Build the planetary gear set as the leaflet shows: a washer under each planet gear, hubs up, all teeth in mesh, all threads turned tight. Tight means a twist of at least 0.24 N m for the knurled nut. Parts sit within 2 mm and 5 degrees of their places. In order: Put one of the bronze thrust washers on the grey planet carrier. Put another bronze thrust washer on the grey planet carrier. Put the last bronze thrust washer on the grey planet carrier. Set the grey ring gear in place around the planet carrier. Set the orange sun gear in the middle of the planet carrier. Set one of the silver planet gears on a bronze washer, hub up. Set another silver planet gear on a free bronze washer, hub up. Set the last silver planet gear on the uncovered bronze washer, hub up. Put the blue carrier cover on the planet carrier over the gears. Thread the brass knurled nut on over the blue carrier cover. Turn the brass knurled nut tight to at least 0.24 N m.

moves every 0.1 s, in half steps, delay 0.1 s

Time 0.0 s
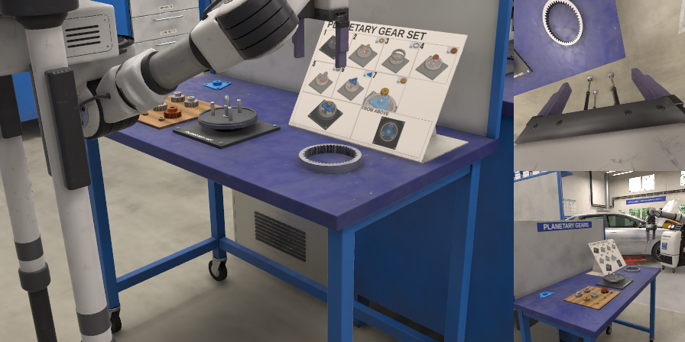C522 R526574566499600500558501419110e498539484

hold
B500501500
B501504500
B502507500
B503511500
B504515500
B504519500
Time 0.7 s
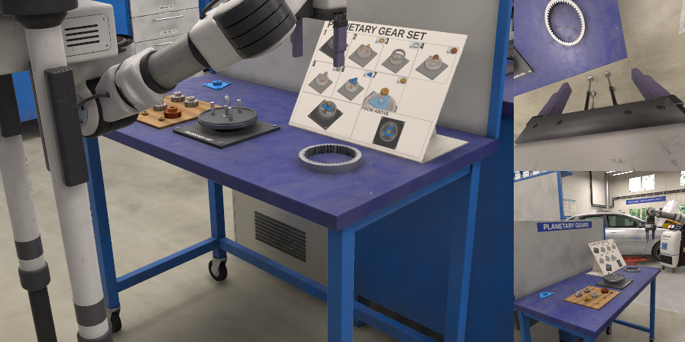C522 R525574568499600500558501419110e497539486

B505522501
B506526501
B507529501
B508532500
B509534500
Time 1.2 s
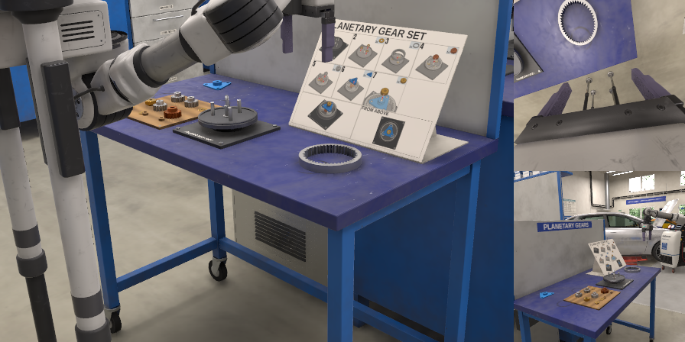C522 R520574580499600500558501419110e492539498

B509537500
B509539501
B510541501
B511543501
B511545501
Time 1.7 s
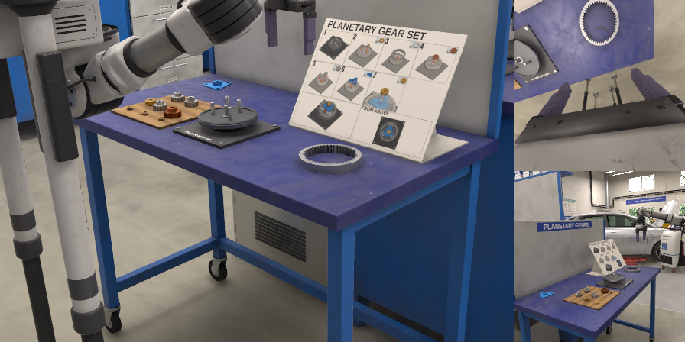C522 R512574598499600500558501419110e485539516

B511546501
B511547501
B511548500
B512548500
B512548501
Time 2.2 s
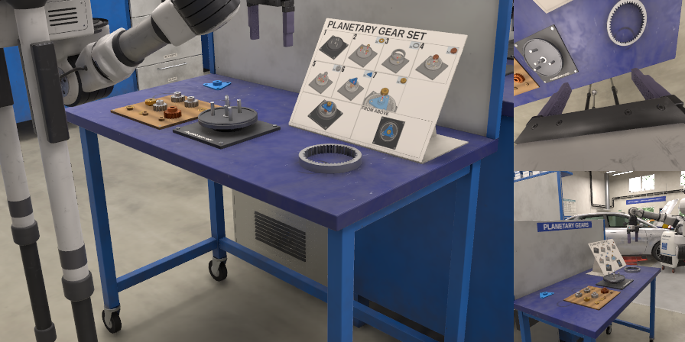C522 R503574621499600500559501419110e475539539

B512547501
B511546501
B511545501
B510545501
B510543500
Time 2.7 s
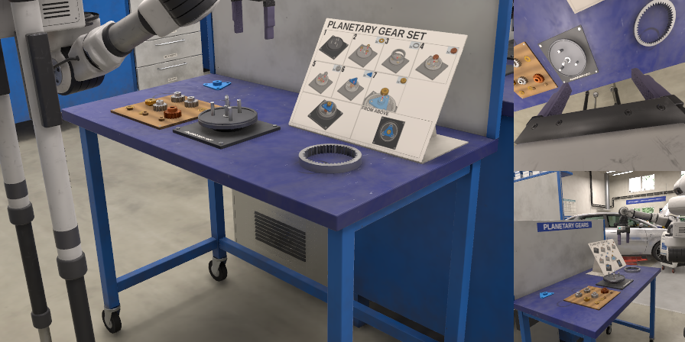C522 R493574644499600500559501419110e466539562

B510541500
B510539501
B509537501
B508534501
B508531500
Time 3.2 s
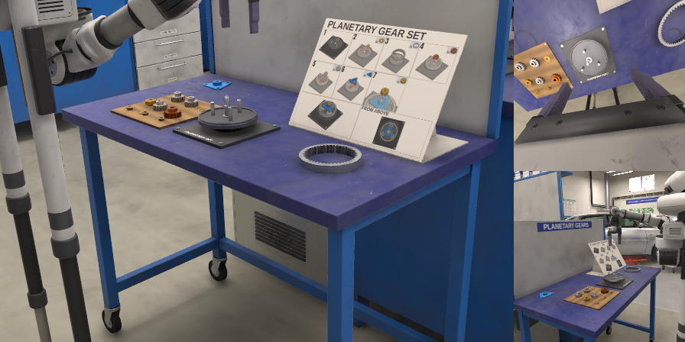C522 R485574665499600500559501419110e458539582

B507528500
B506525500
B505522501
B504518501
B504514500
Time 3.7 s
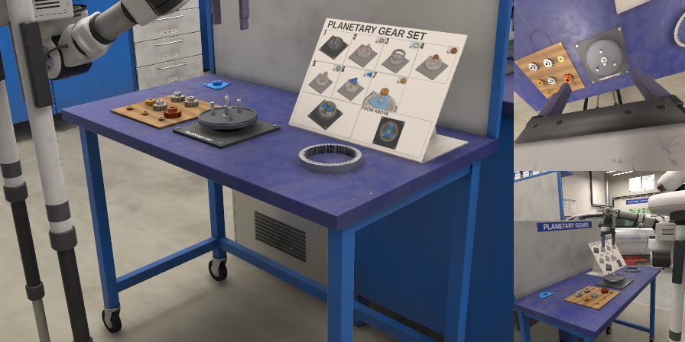C522 R479574678499600500559501419110e452539596

B503511500
B502507500
hold
hold
hold
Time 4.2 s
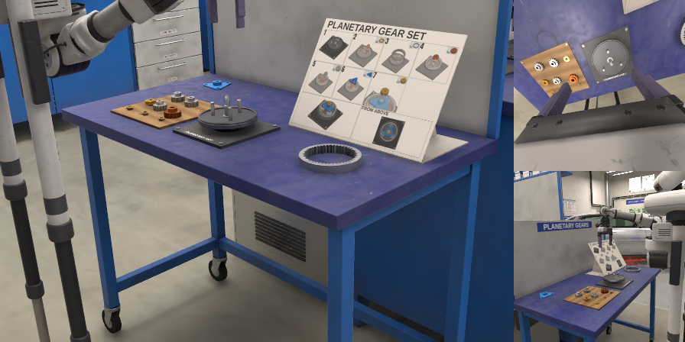C522 R477574683499600500559501419110e450539601

hold
hold
hold
hold
hold
R493514511500500500460
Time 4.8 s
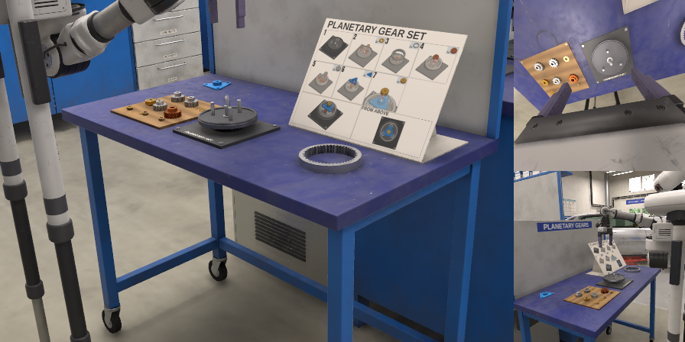C522 R477574683499600500559501419110e450539600

R484530523500500500460
R475550537500500500460
R469564546500500500460
R463574553500500500460
R460576556500500500460
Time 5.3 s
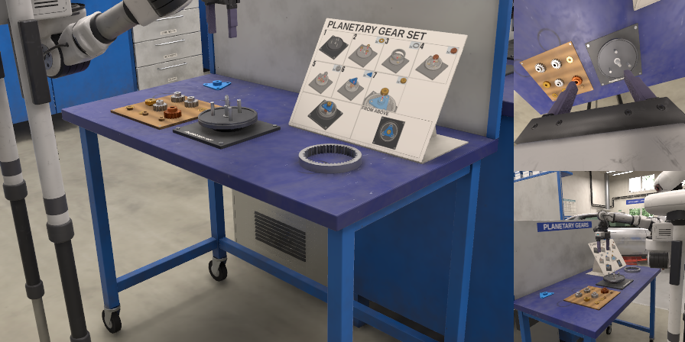C522 R474581688499600500559500419085e453541603

R460576556500500500473e534532539
R460576556e539546542
R460576556e537544546
R460576556
R463578551500500498500
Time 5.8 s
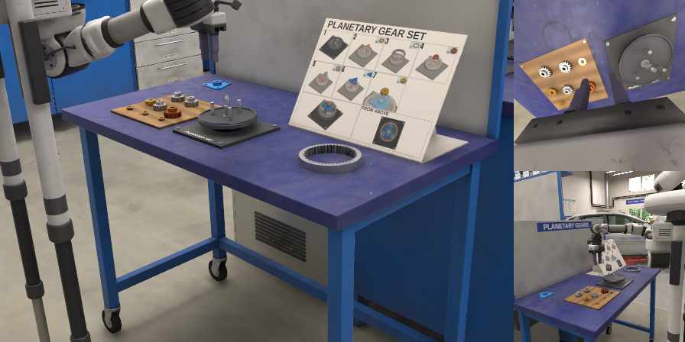C522 R462603704499600499559500419036e462550614

R469582544
R478582532
R485578521
R491562510
R497544503
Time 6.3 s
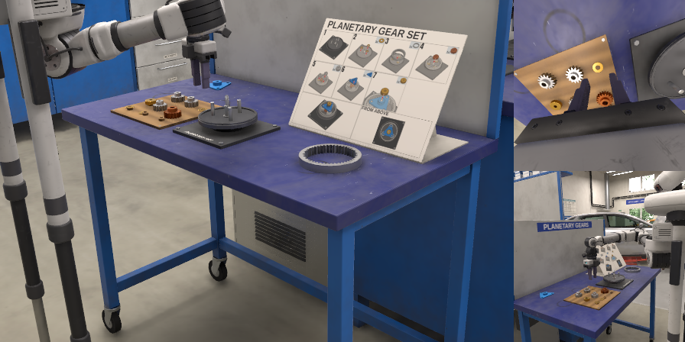C522 R455623713500600499559499419036e467557625

R500524500
hold
hold
hold
hold
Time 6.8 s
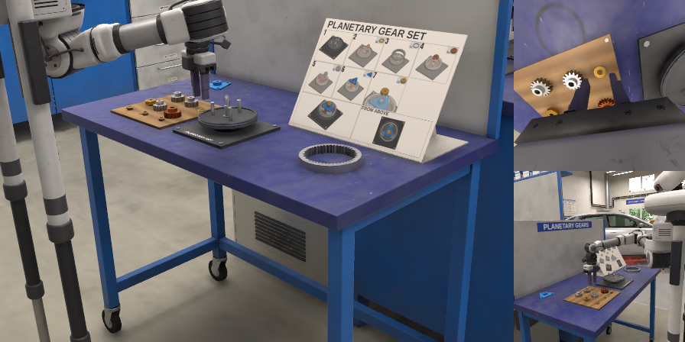C522 R455629714500600500559500419036e468560626

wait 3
R500516500
R500534498
R500540498
R500532498
R500524500502498500500
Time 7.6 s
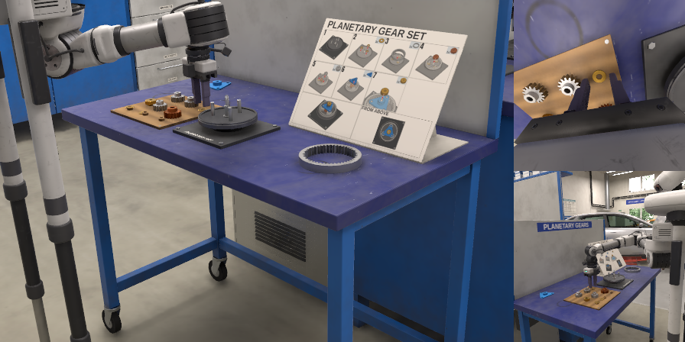C522 R455635714500600500559500419036e469563626

R500520500
R500512500500500500500
R500504500
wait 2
R500500500500500500479
hold
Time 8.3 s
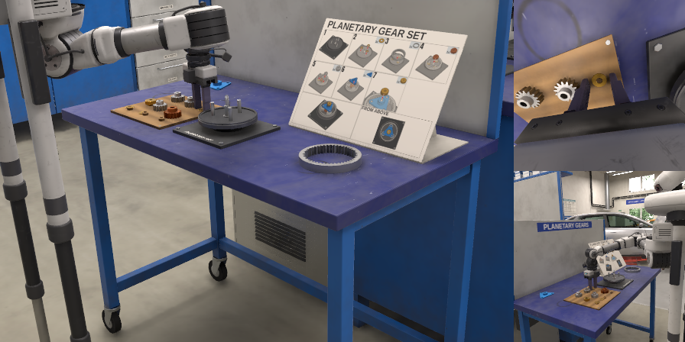C522 R455638714500600500559500419036e469565626

hold
hold
hold
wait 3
R500482500
R500460500
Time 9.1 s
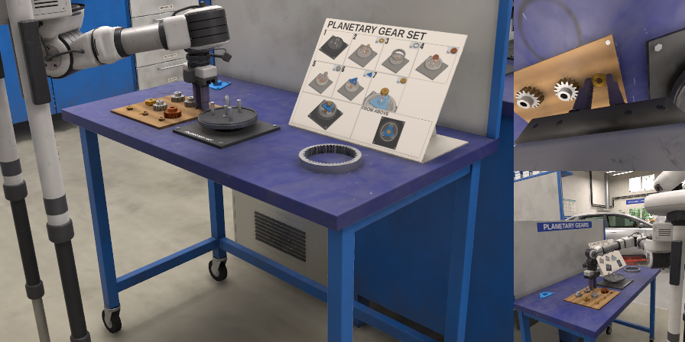C522 R455638714500600500559500419025e469565626

R502432499
R506416493
R518412475
R531424456
R546448437
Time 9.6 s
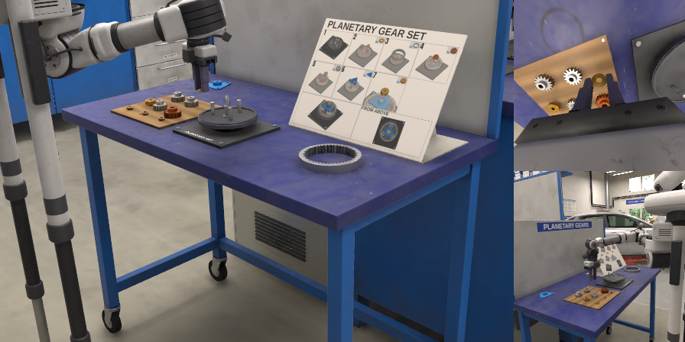C522 R455624713500600500559500420025e467557622

R555470425
R560486418
R561492414
R561492416
R559494417
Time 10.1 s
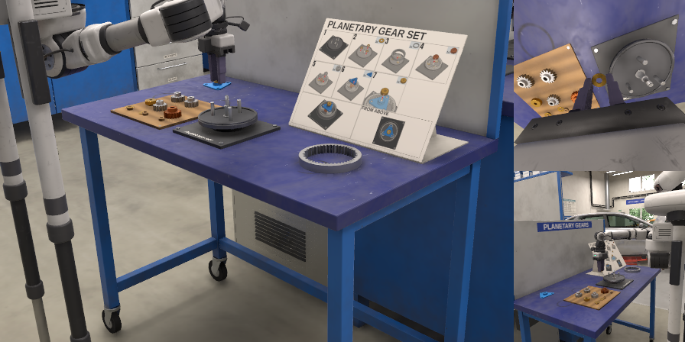C522 R469614695500600500559501420025e459556603

R552504428
R540516444
R524528467
R510532484
R503522497
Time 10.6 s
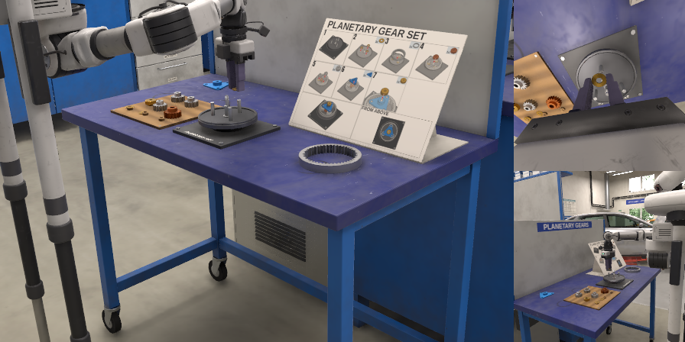C522 R482616677499600501559501419025e453560592

hold
hold
R500500500
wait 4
R500502500
R501506502
R501510502
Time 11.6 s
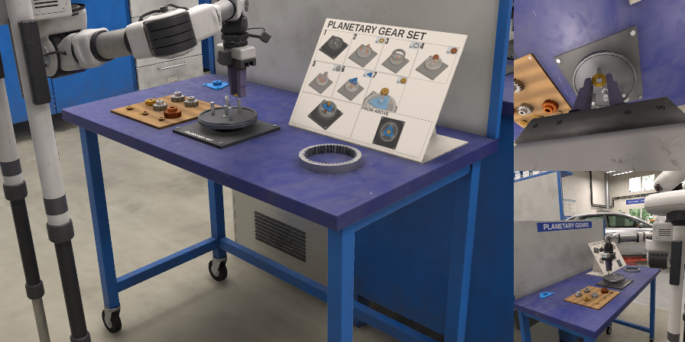C522 R482619677500600500559500420025e453562591

R500512502
R500512500
R500512500
R500512500
R500512500
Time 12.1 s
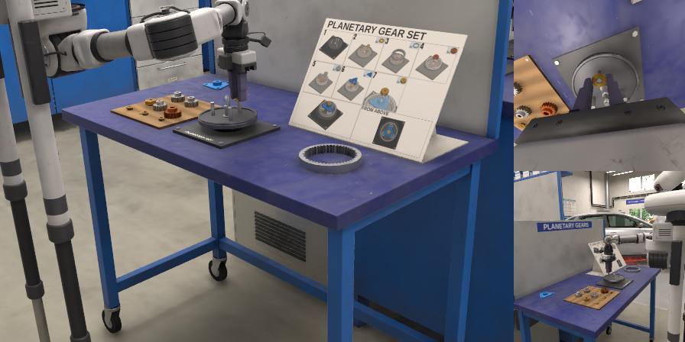C522 R482622677500600500559500420025e454563591

R500512500
R500512500
R500512500
R500512500
R500512500
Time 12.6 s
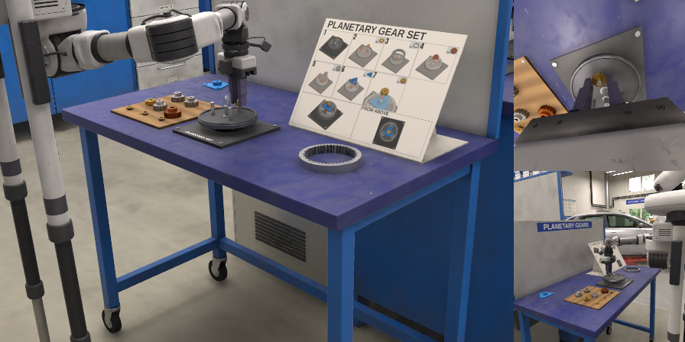C522 R482625677500600500559500420025e454565591

R500512500
R500512500
R500512500
R500512500
R500512500
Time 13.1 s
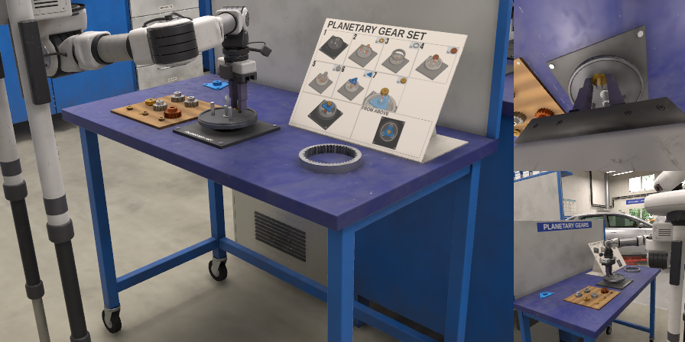C522 R482628677500600500559500420025e454566591

R500512500
R500510500
R500508500
hold
hold
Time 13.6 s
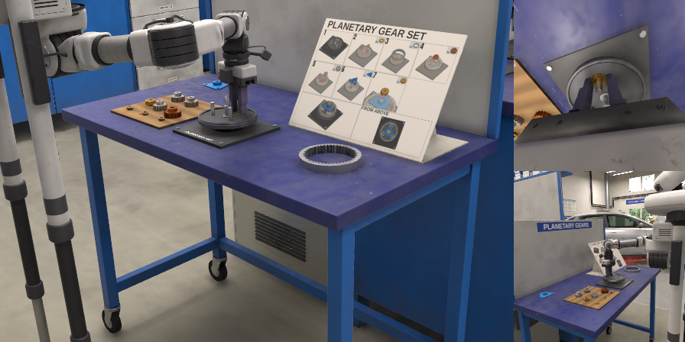C522 R482630677500600500559501420025e454567591

hold
R500500500500500500510
R500500500500500500508
hold
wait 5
R500480500
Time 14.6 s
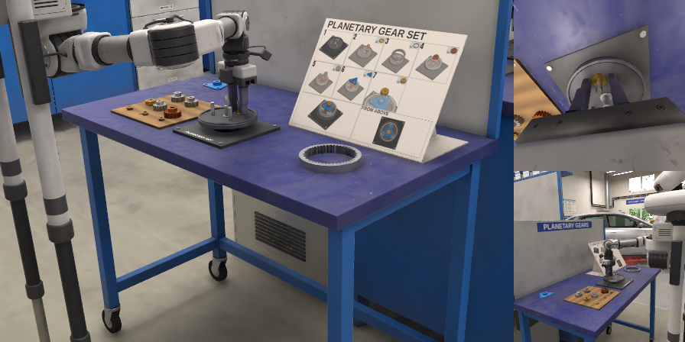C522 R482630677500600501559501420033e454567591

R500456500
R498426501
R493412504498498500503
R470430515498488500500
R444464530500476500500
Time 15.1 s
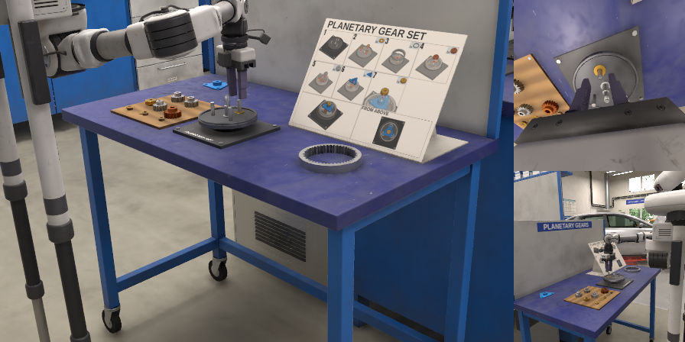C522 R482617677500600500560500420033e453561592

R423496539500466500500
R414510543500462502500
R411516545500462502500
R411516545500462502500
R411516545500462500500
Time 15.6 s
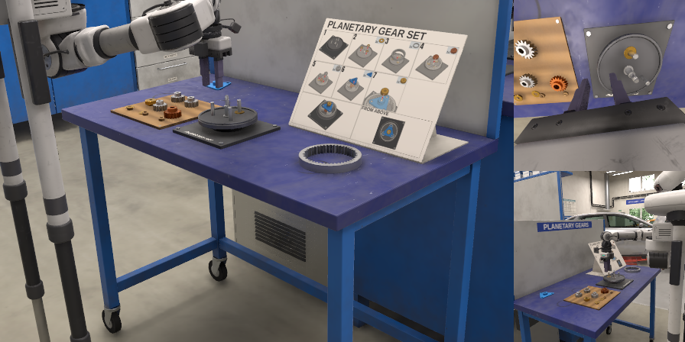C522 R465614685500600500577500437036e456559597

R411516545502462500500
R411516545502462500500
R411514545500462502500
R411514545500462502500e529494579
R411516545500462500500e527492585
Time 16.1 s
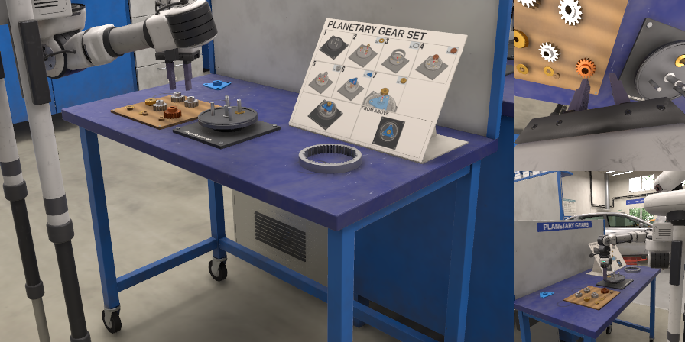C522 R440618697500600500595500469036e463560610

R411516545500462500500
R413516545500462502500
R420518543501464502500
R430524535502468500500
R454532522500480500500
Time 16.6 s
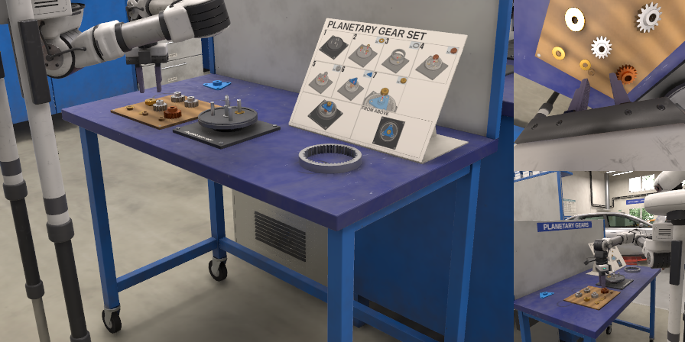C522 R418623709500600500600500502036e469559635

R477536511
R493524504
hold
R500500500
hold
hold
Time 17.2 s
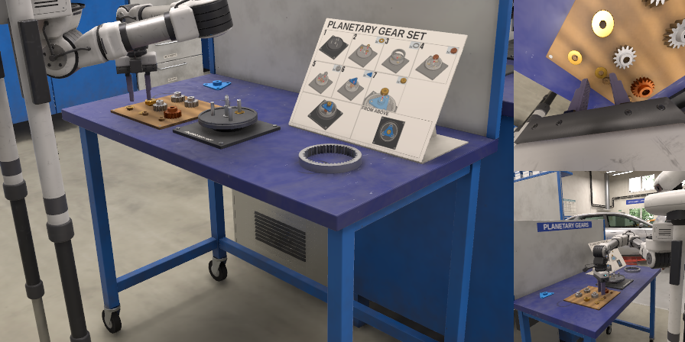C522 R412629712500600500599500511036e470561644

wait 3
R504516499500494500500
R507532497500490500500
R505540497500492500500
R502538499
R500530500
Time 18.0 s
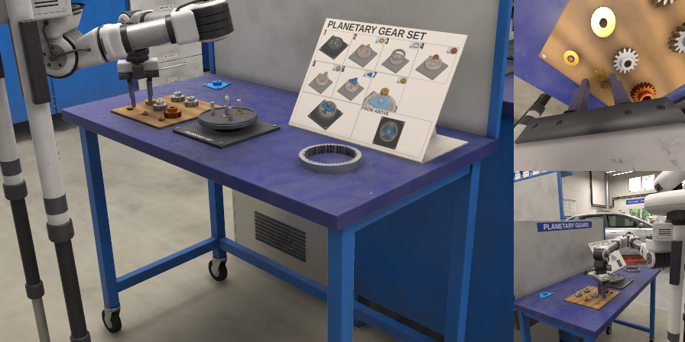C522 R413634711500600500599500516036e471564643

R500522500
R500512500
hold
hold
R500502500
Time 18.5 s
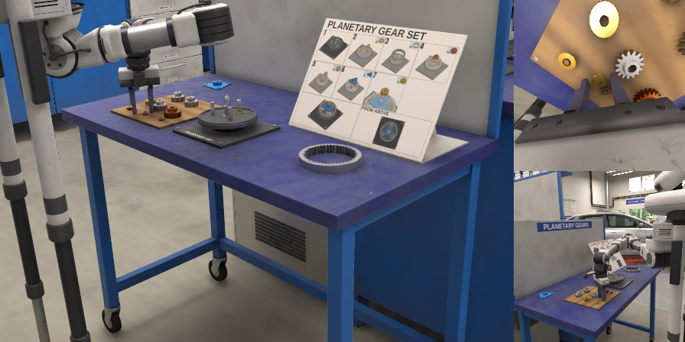C522 R413638711500600500599500516036e471566644

R500502500500500500479
hold
hold
hold
hold
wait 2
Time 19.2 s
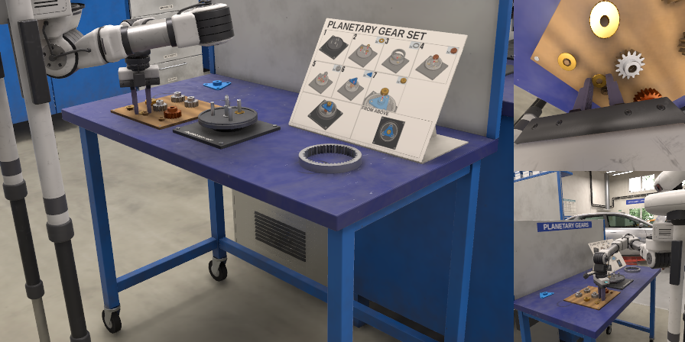C522 R412638711499600500599501516024e471566644

hold
R502478500
R502452500
R505420497
R513406489500502500500
R535412473500512500500
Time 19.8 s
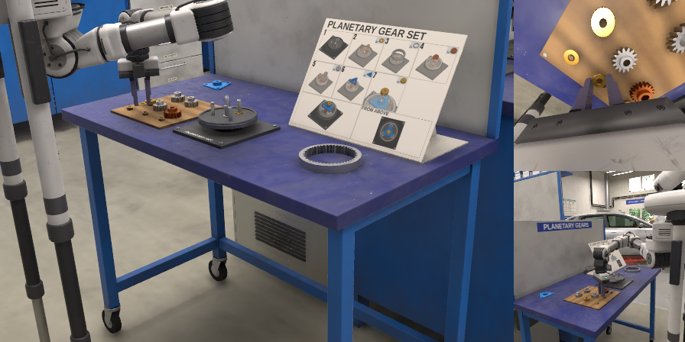C522 R413630711500600500599500516024e470562642

R558434456500522500500
R579460443500532500500
R589482435500534500500
R594492432498536500500
R595494430498536500500
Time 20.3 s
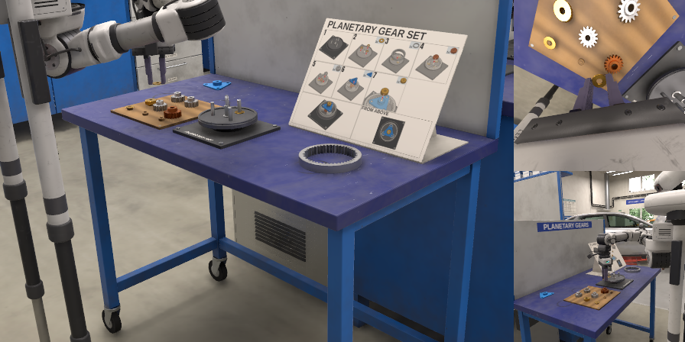C522 R428615700500600501600500496024e466558617

R595494430498536500500
R593494429500534500500
R593494429500534500500
R592496433499534498500e455502436
R577508444499530498500e465504455
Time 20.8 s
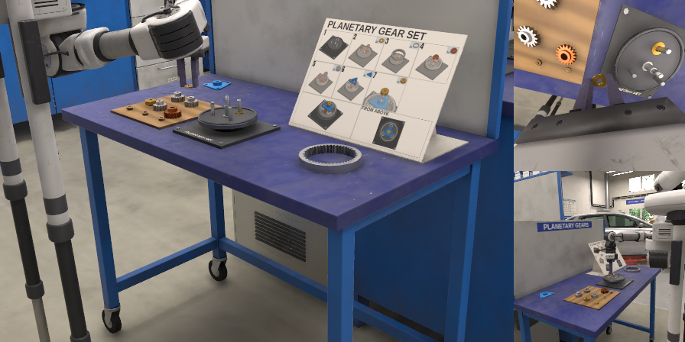C522 R452613683499600501594501466024e454563592

R557520458498522500500e478508472
R532534477500512500500
R514538491
R502526499
R500510500
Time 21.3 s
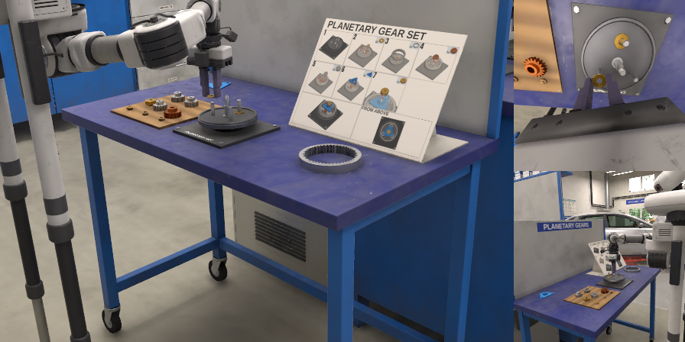C522 R465619673499600500587501451024e449566585

hold
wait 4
R500502500
R498506500
R498510500
R500512500
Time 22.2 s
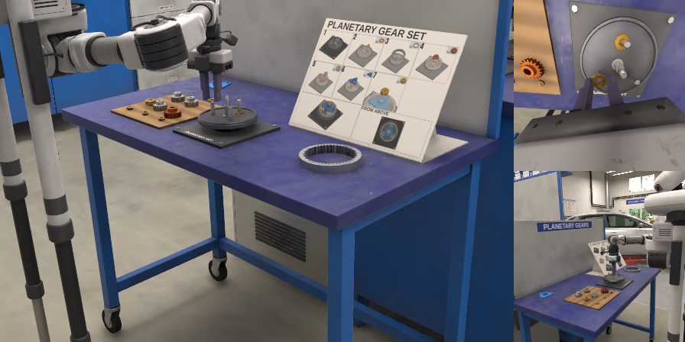C522 R465621673500600500587500451024e449567585

R500512500
R500512500
R500512500
R500512500
R500512500
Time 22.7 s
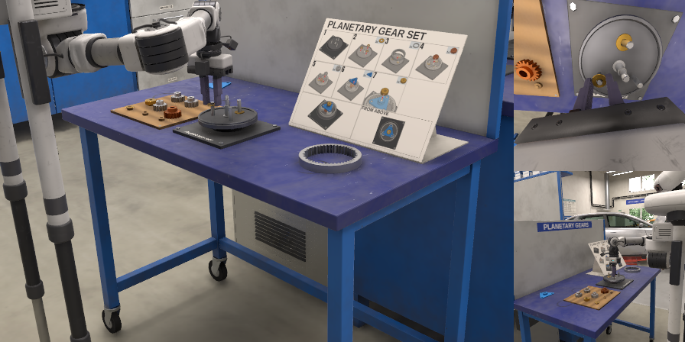C522 R465624673500600500587500451024e449568585

R500512500
R500512500
R500510500
R500510500
R500512500
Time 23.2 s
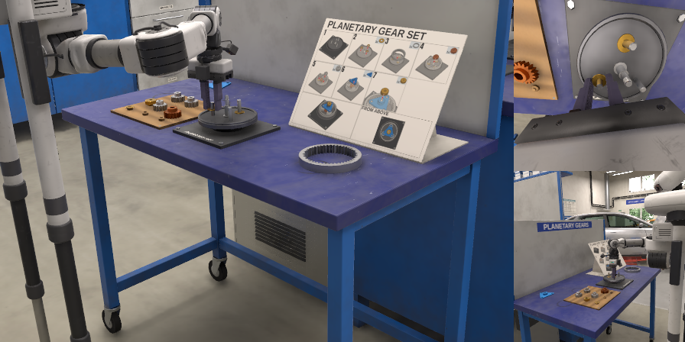C522 R465627673500600500587500451024e450570584

R500512500
R500512500
R500510500
R500510500
R500508500
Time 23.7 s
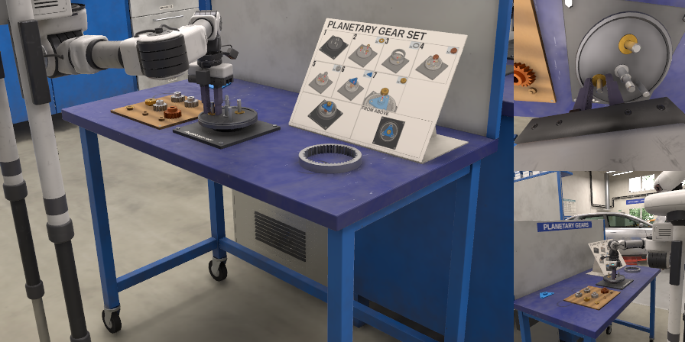C522 R465629673500600500587501451024e450571584

hold
hold
hold
R500502500498500500510
hold
hold
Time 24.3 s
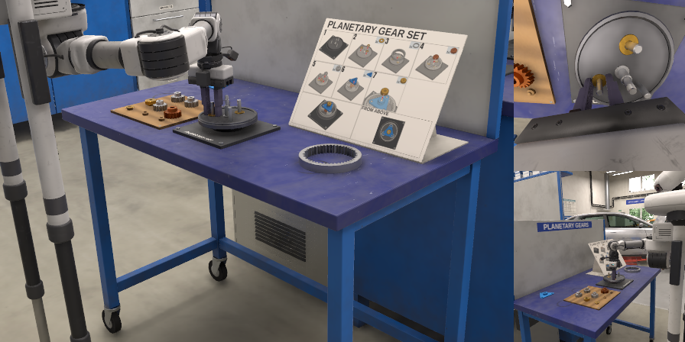C522 R465630673500600500587500451024e450571585

hold
R498502500
hold
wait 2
R498480500
R498454501
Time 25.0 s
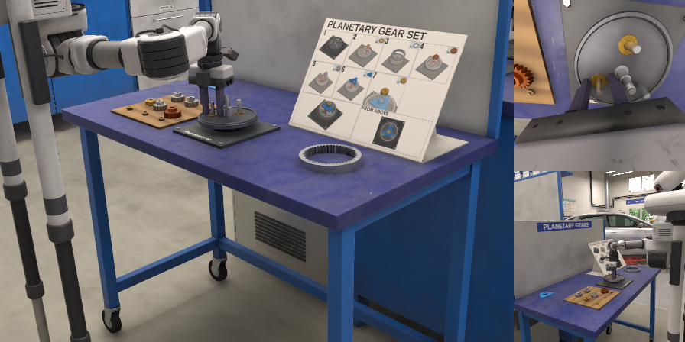C522 R465630673500600500587500451034e450571585

R498424501
R490412508
R463434528500502500500
R434470552502504500500
R417500567500504500500
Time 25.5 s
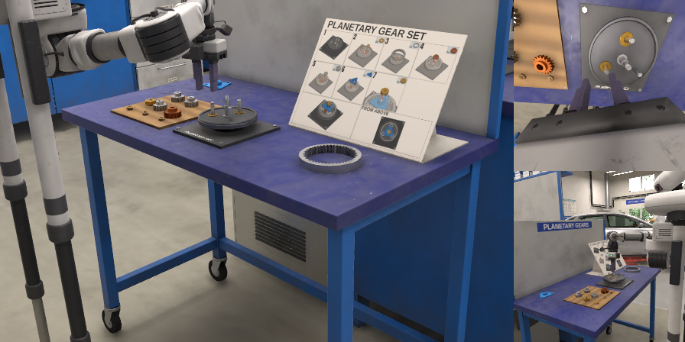C522 R460613677500600500587500450034e450563587

R412510570500504500500
R410516569500504502500
R410516567501504502500
R410516567502504500500e537472595
R410516569502504500500
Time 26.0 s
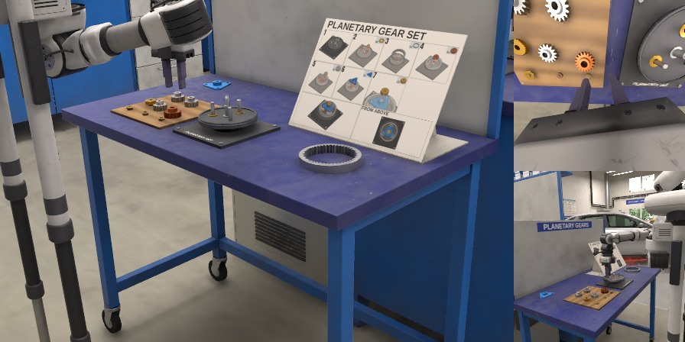C522 R440616692500600499585500447034e460557605

R410516569502504500500
R410516569501504502500
R410516567500504502500
R412516568500504500500
R417520565502504500500
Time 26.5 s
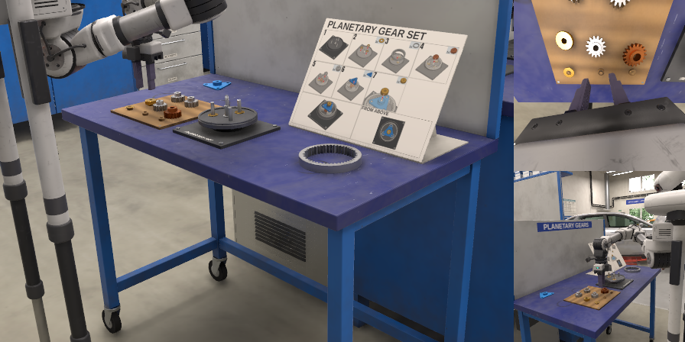C522 R414620711500600499583500444034e467551636

R424524560502504500500
R450532540
R475536519
R495526505
hold
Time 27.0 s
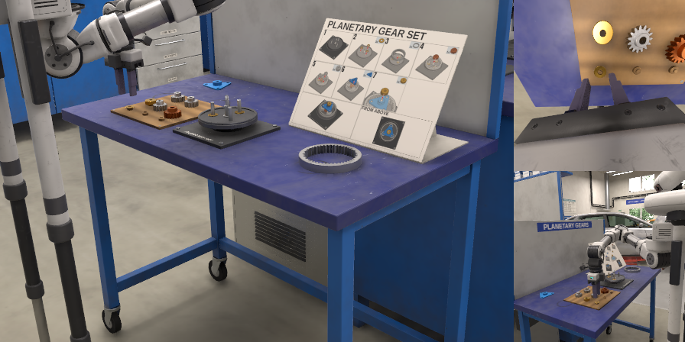C522 R401627721500600499581499442034e465550661

R500500500
hold
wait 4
R502514499
R504528499
R504534499
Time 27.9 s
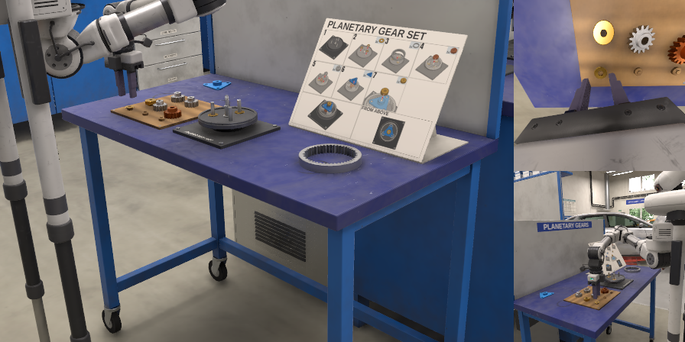C522 R401629721500600500581500442034e466552661

R502530499
R500524498
R500518500
hold
R500504500
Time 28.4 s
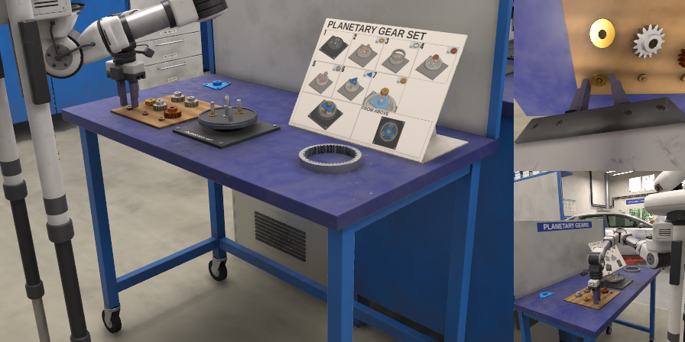C522 R401636721500600500581500442034e466555663

hold
R500500500502500500481
hold
hold
hold
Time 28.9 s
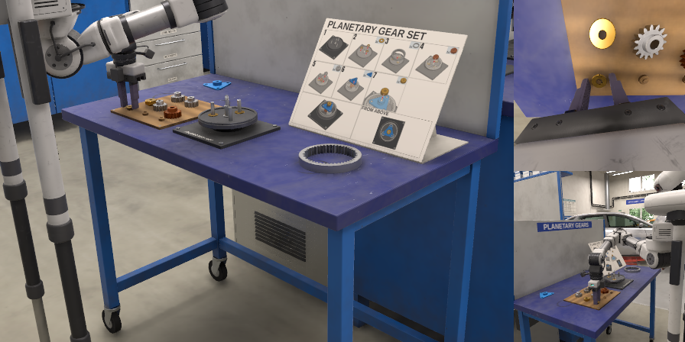C522 R401637721500600501581500442034e467555662

hold
hold
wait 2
R500478500
R500454498
R506428493
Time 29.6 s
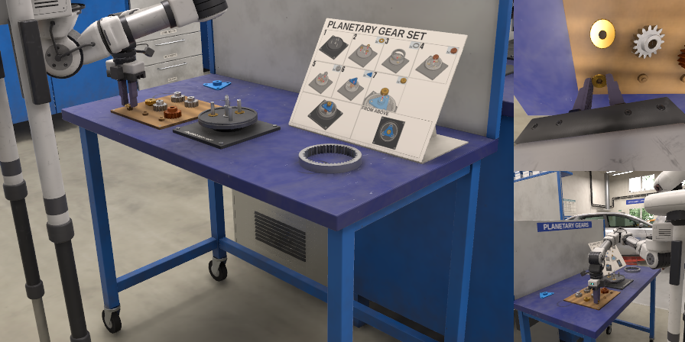C522 R401634721500600501581501442025e466555662

R515414487e502482457
R538422470498504500500e515512429
R561442451e513518400
R577468436498506501500
R584484429498506500500
